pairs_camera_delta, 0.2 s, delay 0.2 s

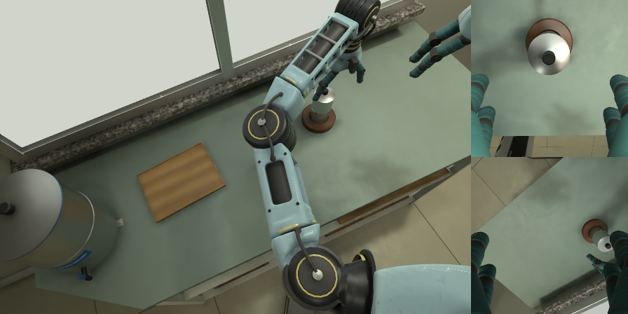R 400 -162 533, 10 44 89, -97 -16 19, 112, tips 19 -66 131, 19 66 131, -19 66 131, -19 -66 131. L 269 -200 795, 10 44 89, 92 -38 8, 112, tips 19 66 131, 19 -66 131, -19 -66 131, -19 66 131. Base. Camera 864, -10 -44 -89

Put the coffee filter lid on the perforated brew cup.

R: position x=+0 y=+0 z=+0 ring ring_x=+0 ring_y=+0 ring_z=+0 | L: position x=-1 y=-4 z=-14 rotation rx=-0.2 ry=+0.0 rz=+0.0 grip=-1 thumb thumb_x=+0 thumb_y=-1 thumb_z=+0 index index_x=+0 index_y=+0 index_z=+0 middle middle_x=+0 middle_y=+0 middle_z=+0 ring ring_x=+0 ring_y=-1 ring_z=+0 | base forward=+0 left=+0 turn_left=+0.0
